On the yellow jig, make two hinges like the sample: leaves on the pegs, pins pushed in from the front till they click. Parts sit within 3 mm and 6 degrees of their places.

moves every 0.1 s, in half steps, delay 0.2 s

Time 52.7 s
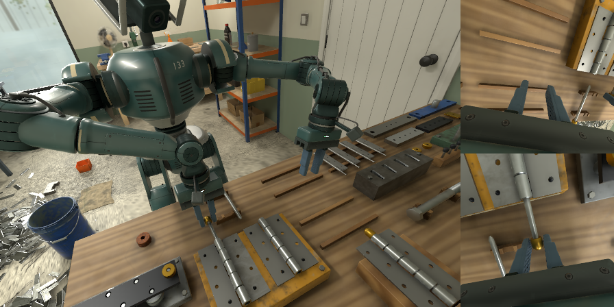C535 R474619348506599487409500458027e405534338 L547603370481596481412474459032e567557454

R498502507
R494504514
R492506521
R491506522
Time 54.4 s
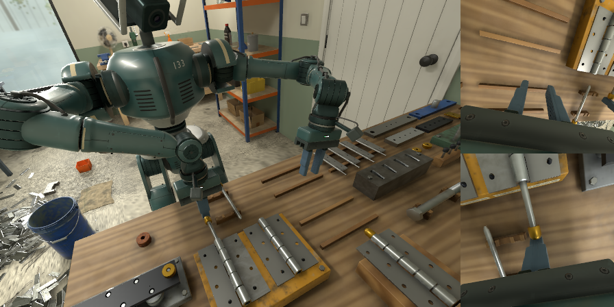C535 R472620353505599487409499458000e405533339 L547603370481596481412474459032e567557454

R527498441
R533498427
R532498426
R527496436
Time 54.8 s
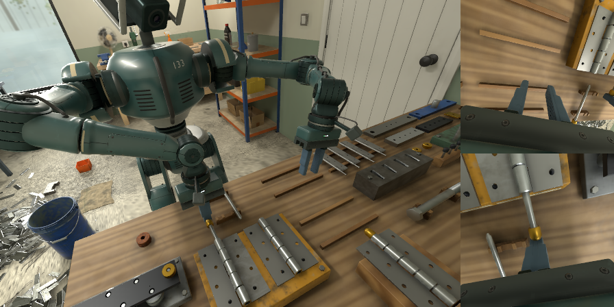C535 R475620348505599489410499457000e406535339 L547603371481596480412474459032e567557454

R523496448
R515498461
R515498464493500496500
L503504494501500501500
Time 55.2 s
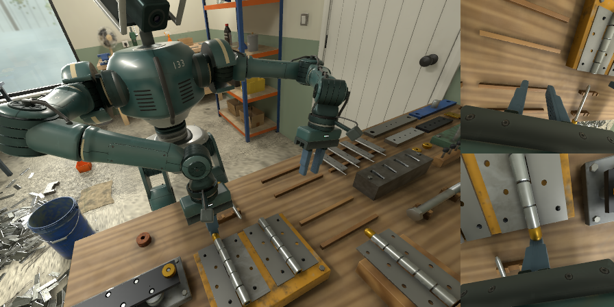C535 R479621339504599491410499457000e408538339 L547602371481596480412475460032e567557454

hold
hold
R509498475
R505498490492502494534
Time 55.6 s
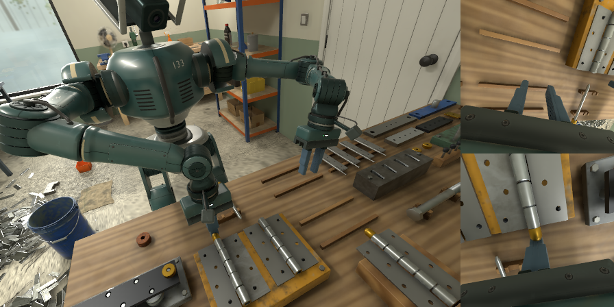C535 R479621339503600491410499457000e408538339 L547602371481596480412474460032e567557454

R497498520
R487494553e500478503
R493488583e514472509
R508482591500500500500
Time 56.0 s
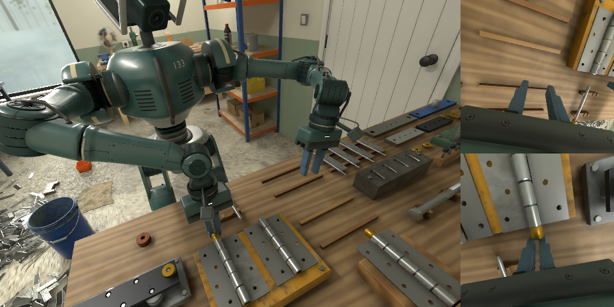C535 R479620340505599488409500458013e407536338 L547603370481596481412474459032e567557454

R518478595
R521476595
R518478590
R516480581
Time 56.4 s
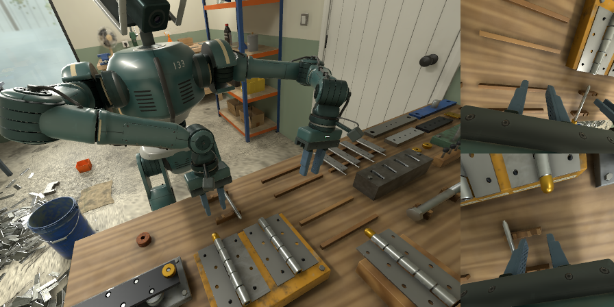C535 R480617359506599487409500458034e413531341 L547603370481596481412474459032e567557454

R514486561501500499500
R509492538
R504496519
hold
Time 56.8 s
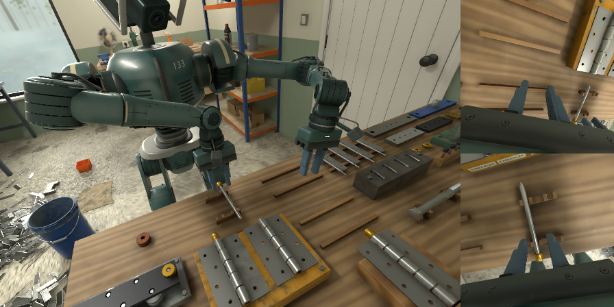C535 R483613376506599487409500458034e422529346 L547603370481596481412474459032e567557454

hold
hold
R495506510500500500497
R489514521500500500497
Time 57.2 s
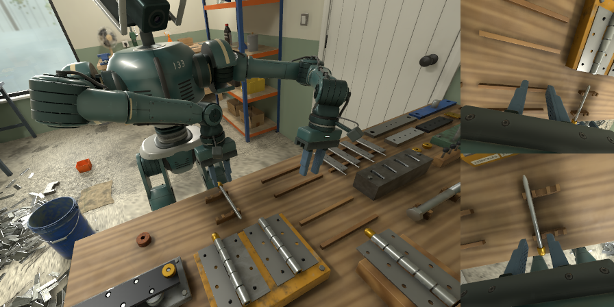C535 R483612379506599487409500458034e423529347 L547603370481596481412474459032e567557454

R482524536
R480532543
R485542533
R491548520
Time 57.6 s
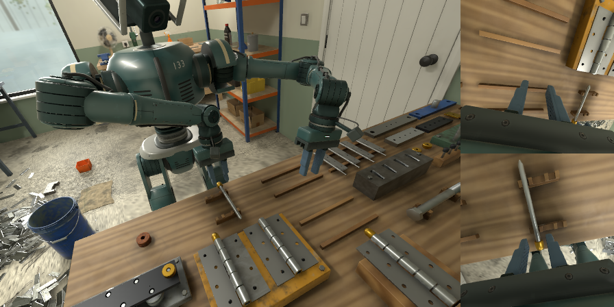C535 R480617385506599487409500458031e425531348 L547603370481596481412474459032e567557454

R496540507
R499528501
R500514500
hold
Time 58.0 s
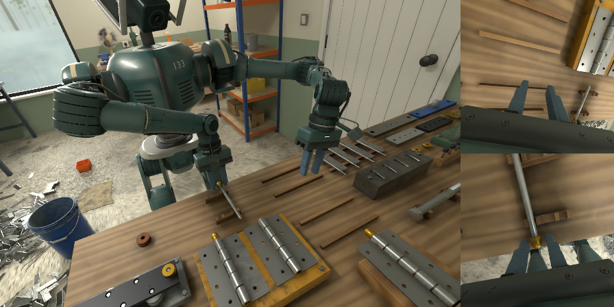C535 R479625388506599487409500458031e428535348 L547603370481596481412474459032e567557454

hold
R500500500500500500469
hold
hold
hold
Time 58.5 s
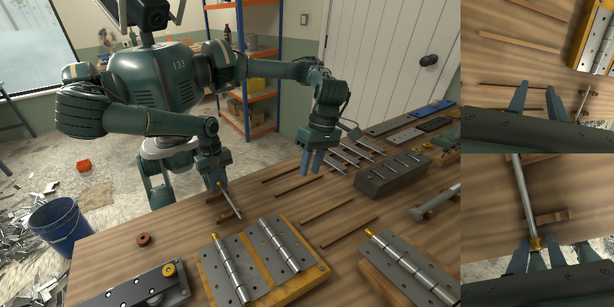C535 R479626388506599487409500458027e428536349 L547603370481596481412474459032e567557454

R500498500
R500486500e499484501
R501472499
R509464497500500500500
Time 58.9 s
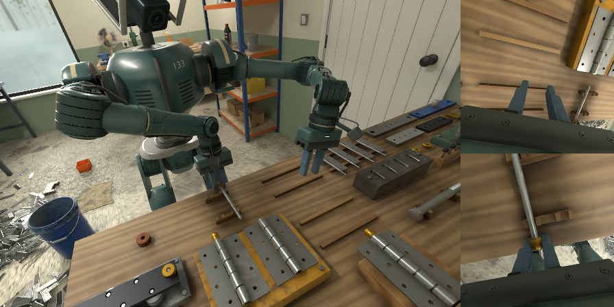C535 R479625388506599487409500458018e428535349 L547603370481596481412474459032e567557454

R516466496
R536480488
R554498482
R551506485
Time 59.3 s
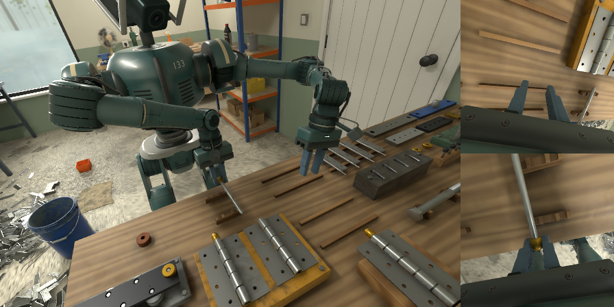C535 R481619387506599488409500458018e427532349 L547603370481596481412474459032e567557454

R539504488
R520502495
hold
hold
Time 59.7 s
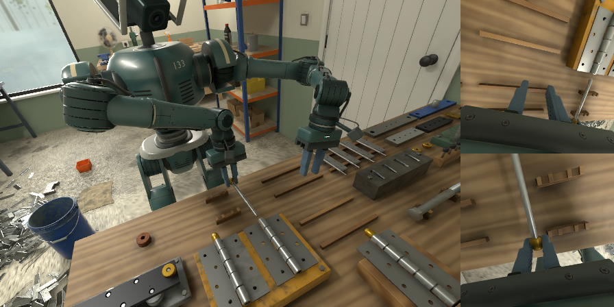C535 R491619384505599488409500458018e432535351 L547603370481596481412474459032e567557454

hold
R503498489499500499500
R506496478
R512498466
